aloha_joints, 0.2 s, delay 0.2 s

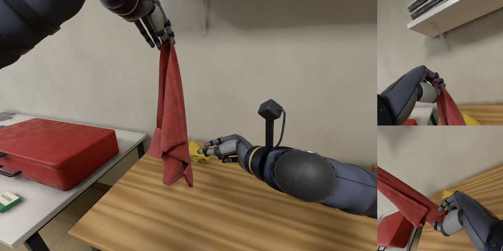R joints 82 51 -59 140 43 -77 146, 489 -69 316, 44 83 -34, 86 -50 -10, 15, tips 15 26 124, 15 68 125, 6 43 74, -10 40 66, -21 39 60. L joints 124 25 -70 83 64 -73 68, 593 24 572, 54 -39 -74, -82 -4 -57, 0, tips 15 -52 119, 24 -58 125, 4 -58 125, -13 -52 122, -28 -54 110. Torso joints 592. Base. Head -3 24. Camera 143 -5 538, 91 -5 -41, -5 -100 0
[2.169, 0.434, -1.230, 1.454, 1.123, -1.267, 1.181, 0.00, 0.015, -0.052, 0.119, 0.024, -0.058, 0.125, 0.004, -0.058, 0.125, -0.013, -0.052, 0.122, -0.028, -0.054, 0.110, 1.436, 0.897, -1.038, 2.440, 0.745, -1.338, 2.545, 0.15, 0.015, 0.026, 0.124, 0.015, 0.068, 0.125, 0.006, 0.043, 0.074, -0.010, 0.040, 0.066, -0.021, 0.039, 0.060, 0.592, 0.000, 0.000, 0.000, -0.052, 0.420]

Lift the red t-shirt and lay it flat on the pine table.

[2.169, 0.435, -1.230, 1.454, 1.123, -1.267, 1.180, 0.00, 0.020, -0.076, 0.104, 0.020, -0.037, 0.115, 0.005, -0.046, 0.119, -0.013, -0.052, 0.122, -0.028, -0.054, 0.110, 1.434, 0.851, -1.061, 2.439, 0.663, -1.395, 2.588, 0.17, 0.015, 0.025, 0.124, 0.015, 0.068, 0.125, 0.006, 0.043, 0.074, -0.010, 0.040, 0.065, -0.021, 0.039, 0.060, 0.592, 0.000, 0.000, 0.001, -0.052, 0.422]
